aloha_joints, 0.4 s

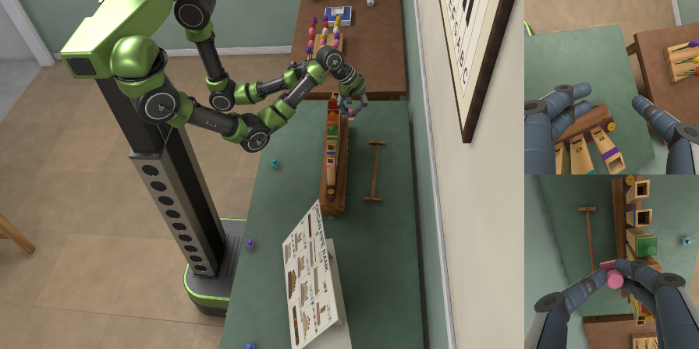R joints -38 34 86 -23 -88 -148, 588 121 393, -1 0 -100, -100 0 1, 7, tips 0 -12 145, 12 11 146, -12 13 146. L joints 1 -4 115 -65 -96 -136, 397 386 309, -26 45 -86, 37 87 34, 46, tips 0 32 146, 12 -31 146, -12 -31 147. Torso joints 782. Base. Camera 624 -1068 1481, -21 62 -76, 98 16 -14
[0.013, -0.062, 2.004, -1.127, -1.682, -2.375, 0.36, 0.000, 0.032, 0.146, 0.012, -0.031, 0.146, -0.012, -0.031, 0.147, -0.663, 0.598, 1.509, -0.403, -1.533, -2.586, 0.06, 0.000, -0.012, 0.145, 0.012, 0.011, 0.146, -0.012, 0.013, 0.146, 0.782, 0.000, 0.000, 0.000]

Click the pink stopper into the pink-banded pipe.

[0.017, -0.058, 1.998, -1.125, -1.679, -2.375, 0.36, 0.000, 0.032, 0.146, 0.012, -0.031, 0.146, -0.012, -0.031, 0.147, -0.663, 0.603, 1.498, -0.402, -1.529, -2.585, 0.00, 0.000, -0.005, 0.142, 0.012, 0.004, 0.143, -0.012, 0.006, 0.143, 0.782, -0.052, -0.076, 0.000]
